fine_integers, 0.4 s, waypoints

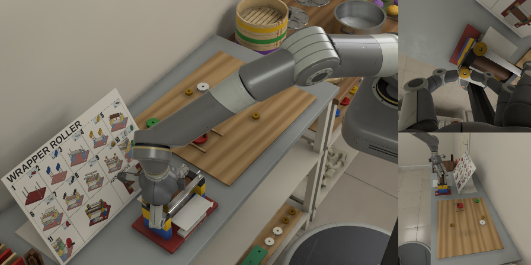R 502 481 140, 3 -12 -99, 29 -95 12, 24, tips 0 -25 158, 30 124 157, 0 22 160, -30 125 157. Base. Camera -48 1265 1397, 34 -61 -71, -88 -47 -2
50218,48062,14026,29871,4406,166,2375,0,-2496,15797,3034,12394,15748,0,2209,16036,-3034,12469,15700,0,0,0

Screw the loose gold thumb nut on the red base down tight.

50067,47801,13967,30021,3328,164,276,0,-2198,15802,3034,12360,15772,0,1419,15900,-3034,12496,15699,-2,2,-1
